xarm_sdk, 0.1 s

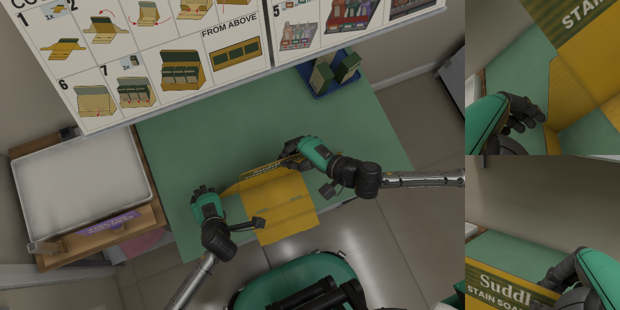R 496 -54 163, 18 51 -84, 98 0 20, 0, tips 16 42 123, 22 53 125, 5 51 124, -12 48 121, -27 49 109. L 473 154 46, -1 0 -100, -100 9 1, 80, tips 15 0 124, 21 -94 125, 4 -95 125, -12 -95 121, -28 -95 107. Base. Camera 327 168 1134, 24 -11 -97, -42 -91 0
right.set_servo_cartesian([495.6, -53.8, 163.3, 166.4, -29.7, 96.8])
right.set_gripper_position(0)
right.move_thumb(16.2, 41.8, 123.1)
right.move_index(21.6, 53.1, 125.3)
right.move_middle(4.9, 51.1, 123.6)
right.move_ring(-12.2, 48.0, 121.2)
right.move_little(-27.4, 49.2, 108.7)
left.set_servo_cartesian([472.6, 154.3, 45.9, 179.3, -0.3, -94.9])
left.set_gripper_position(705)
left.move_thumb(15.2, 0.4, 124.4)
left.move_index(21.3, -94.0, 125.5)
left.move_middle(3.8, -94.5, 125.4)
left.move_ring(-12.5, -95.3, 121.3)
left.move_little(-27.9, -95.4, 106.9)
base.move(0.0, 0.0, 0.0)

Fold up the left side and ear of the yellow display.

right.set_servo_cartesian([494.1, -54.0, 155.1, 167.2, -29.4, 96.3])
right.move_thumb(12.7, 72.8, 106.0)
right.move_index(18.7, 29.8, 113.2)
right.move_middle(5.1, 42.0, 118.6)
right.move_ring(-11.5, 42.8, 118.7)
right.move_little(-27.2, 49.2, 108.7)
left.set_servo_cartesian([460.0, 150.3, 30.1, 179.7, -0.3, -94.8])
left.set_gripper_position(707)
left.move_thumb(14.5, -0.2, 125.2)
left.move_index(21.3, -94.1, 125.4)
left.move_middle(4.3, -94.6, 125.4)
left.move_ring(-12.9, -95.2, 121.5)
left.move_little(-27.6, -95.2, 106.4)
